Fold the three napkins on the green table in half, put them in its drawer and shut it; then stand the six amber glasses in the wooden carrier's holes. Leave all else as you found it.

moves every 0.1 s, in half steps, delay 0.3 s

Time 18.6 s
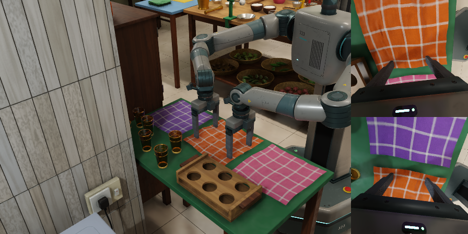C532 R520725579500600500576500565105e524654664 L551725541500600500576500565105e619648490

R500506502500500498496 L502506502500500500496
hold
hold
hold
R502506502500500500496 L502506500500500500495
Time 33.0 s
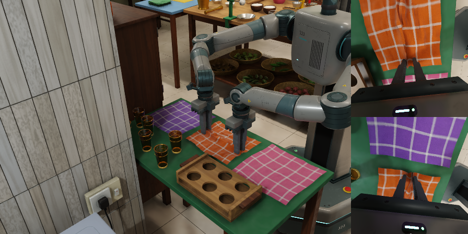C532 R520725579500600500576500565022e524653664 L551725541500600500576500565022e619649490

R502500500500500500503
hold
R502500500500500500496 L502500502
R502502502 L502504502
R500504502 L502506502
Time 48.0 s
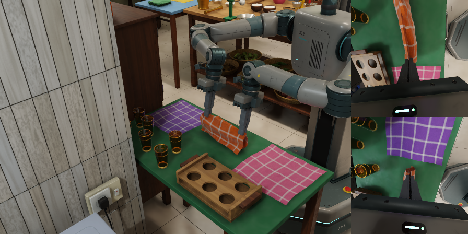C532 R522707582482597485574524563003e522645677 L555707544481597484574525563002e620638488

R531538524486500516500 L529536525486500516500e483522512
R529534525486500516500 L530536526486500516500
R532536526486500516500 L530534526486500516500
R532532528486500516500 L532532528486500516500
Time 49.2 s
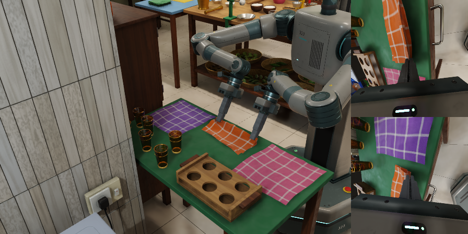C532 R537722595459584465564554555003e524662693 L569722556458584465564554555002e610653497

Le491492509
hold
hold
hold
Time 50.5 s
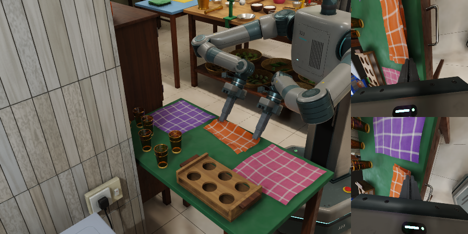C532 R539723596457582463563557553003e525664694 L571724558456582463562557553002e606651501

R507494505502500500500 L511496507e496486502
R509486507 L511488509e493474505
R511474509 L513476510e486456514
R513462510 L514464512e484446514
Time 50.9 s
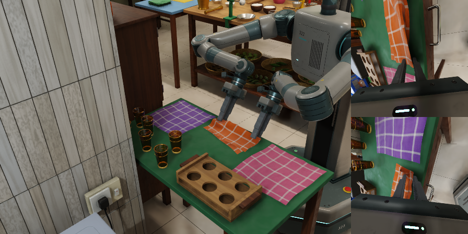C532 R539722596456582462562558553023e525664694 L570722557455581462562558553023e605648501

R518450514e496482501 L518452516e478434519
R520446518e492462499 L522448517e479426523
R518456514 L518456514e484438520
hold
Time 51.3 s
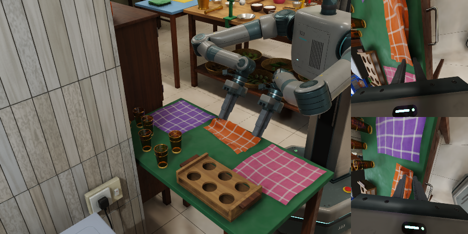C532 R541718598457582463562557553024e524661694 L573718560456582463562557553024e603640503

hold
L504496499
hold
hold
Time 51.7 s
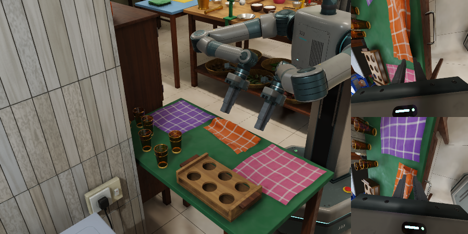C532 R543712600457582463562557553024e523657693 L575713561456582463562557553024e600633506

R500494486503500496504 L498494488503500496503
R496492470509500491510 L494492472507500491509
R491488447514500484500 L491486449514498484500
R493486430519500477508 L493486428519500477508
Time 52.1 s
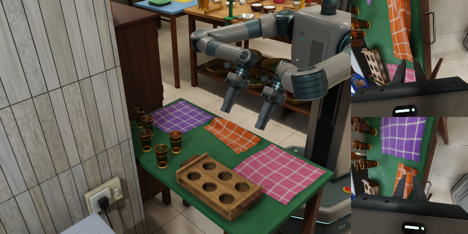C532 R543712599457582463563557554028e523657693 L575713561457582463563557553027e601632505

R499486413523500473500 L499484413525500473500
R508488404525500471506 L506486404525500473507
R519492395521500475500 L517492395523500477500
R526494390516500480506 L524496390518500482506e640492426
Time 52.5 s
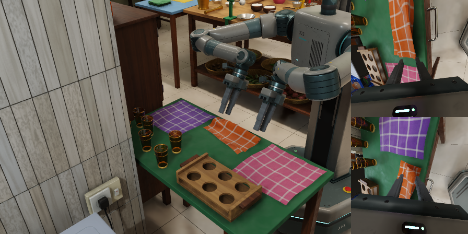C532 R541711590466590471568545558042e522652682 L573711551466589470568545558041e615627492

R534498387512500484500 L534500387514500484500e639498434
R540500386510500487506 L538500386512500486505e629500449
R544502388510500487500 L542500388511500489500
R546502387509500489506 L546502387511500489506
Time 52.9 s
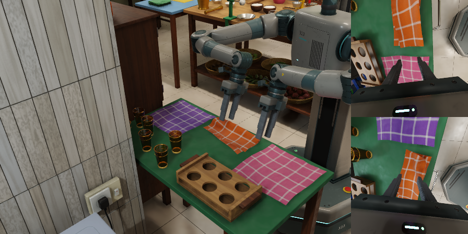C532 R543710575477595480573530562054e524650662 L576710537477595480572531562054e638625479

R548502389509500489500 L548502389511500489500
R550504389509500489506 L551504391510500487507
R551504391510500487500 L553506391510500487500
R553508392510498487504 L555508392510500487504e589514489
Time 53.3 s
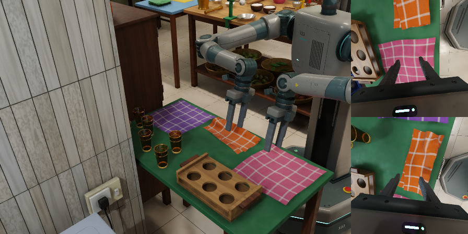C532 R550711557484598487575521563066e531649642 L582711518483598486574522563065e658626473

R554518398510498487500 L555518396510500487500e578516492
R553532407510500487500 L553530407512500484500e560518494
R545548426508500487500 L545548424510498487500e534520498
R535560445507500489500 L533560445509498489500
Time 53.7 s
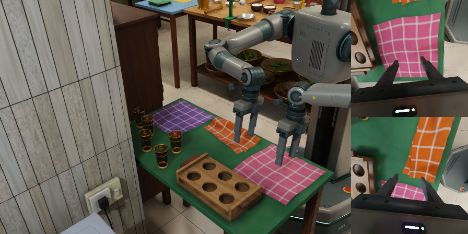C532 R558712539491599493576511565076e542649623 L590712501491599493576512564076e673629470

R524556465505500493500 L524556465505500491500
R515544478503500496500 L515544478
R509528489 L511526489
hold
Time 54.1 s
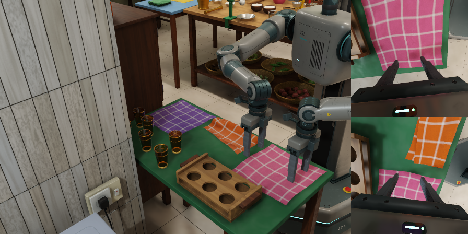C532 R564720527499600499576502565076e552653611 L597720489498600499576502565076e678632470

hold
hold
hold
hold
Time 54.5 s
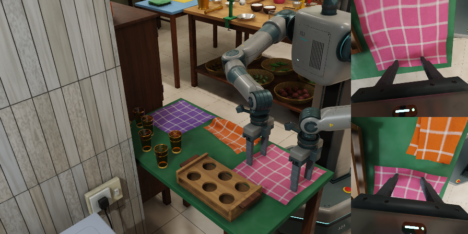C532 R566725524500600500576500565076e555655609 L598724486500600499576501565076e679633470

hold
R501496504
L499496504
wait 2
L500496502
hold
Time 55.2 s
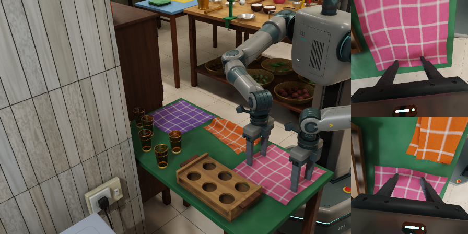C532 R566724525500600500576500565076e555655609 L598724486500600499576501565076e678633470

hold
R501500504 L500500502
R501502504 L500502502
R501506504500500500494 L500504502500500500494
R500508502
R500510502
R502510502 L502502502
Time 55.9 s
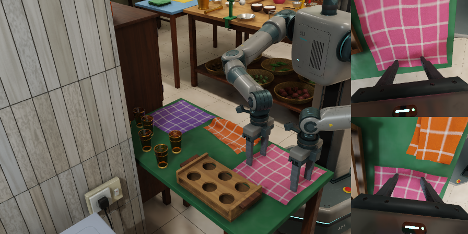C532 R566725525500600500576500565076e554655609 L598725486500600499576501565076e678633470

R502510502500500500493 L502504502500500500494
R502508502
L500502502
R500506502 L500506502
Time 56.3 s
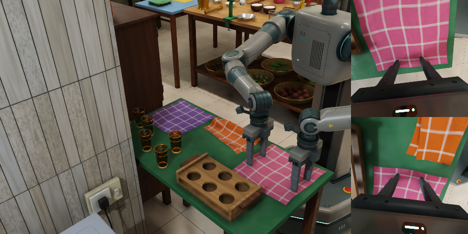C532 R566725525500600500576500565064e555656609 L598725486500600499576501565064e678634470

R500506502498500500493 L500506502500500500492
hold
hold
hold
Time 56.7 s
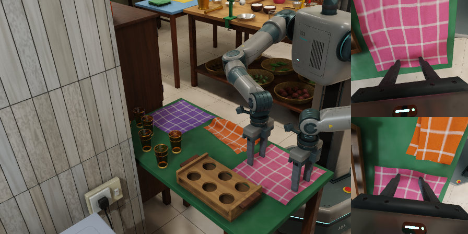C532 R566725525500600500576500565057e555656609 L598725487500600500576500565057e678634470

R500506502500500500494 L500506500500500500494
hold
hold
R500508502 L500504500
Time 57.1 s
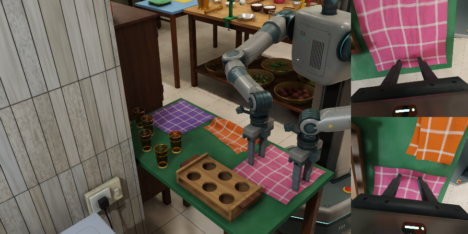C532 R566725525500600500576500565052e555656609 L598725487500600500576500565051e678634470

R500508502500500500493 L500504500500500502493
R500506502
L500506500
hold
R500506502498500500493 L500506500498500500494
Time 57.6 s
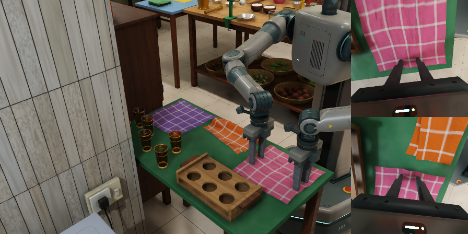C532 R566725525500600500576500565045e555656609 L598725487500600500576500565045e678634470

hold
hold
L500504502
R498508502500500500494 L500504502500500500493
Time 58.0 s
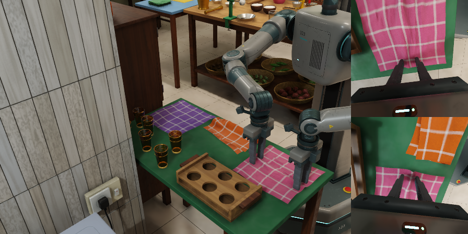C532 R566725525500600500576500565039e555656609 L598725486500600500576500565040e678634470

hold
R498506500 L500506502
hold
R498506502500502500494 L500506502500500500493
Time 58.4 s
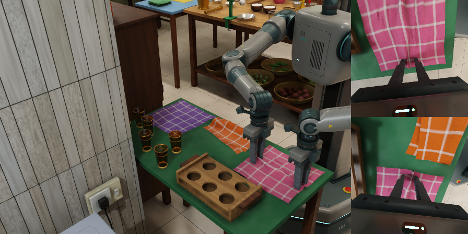C532 R566725525500600500576500565033e555656609 L598725486500600500576500565033e678634470

hold
R500506502 L502506502
hold
R500508502498500500493 L502504502500500500494
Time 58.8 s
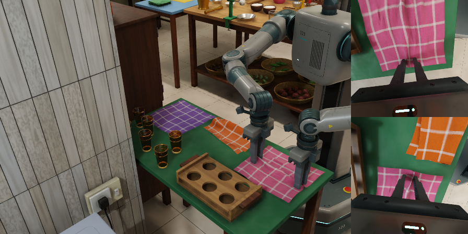C532 R566725525500600500576500565028e555656609 L598725486500600500576500565027e678634470

hold
R500506502 L502506502
R500506502500500500500
R500506502500500500494 L502506502500500500493
hold
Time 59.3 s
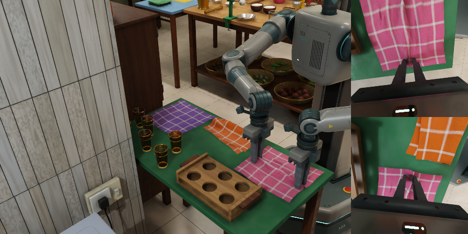C532 R566725525500600500576500565021e555656609 L598725486499600500576501565021e678634470

R500508502
hold
R500506502500500500494 L504506501500500498495
hold
